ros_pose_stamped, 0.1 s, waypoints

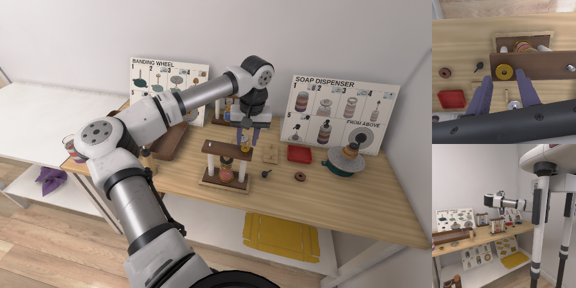R 724 32 226, -1 0 -100, -17 98 0, 37. Base. Head 13 44. Camera 250 19 661, 70 17 -69, 23 -97 0
pose: {position: {x: 0.7239, y: 0.0317, z: 0.2261}, orientation: {x: 0.087, y: -0.996, z: 0.001, w: 0.004}}
gripper: {position: 0.0367}
base: {forward: 0.0000, left: 0.0000, turn_left: 0.000}
head: {pan: 0.233, tilt: 0.768}

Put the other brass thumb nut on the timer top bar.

pose: {position: {x: 0.7239, y: 0.0315, z: 0.2297}, orientation: {x: 0.088, y: -0.996, z: 0.001, w: 0.004}}
base: {forward: 0.0003, left: 0.0000, turn_left: 0.000}
head: {pan: 0.231, tilt: 0.768}
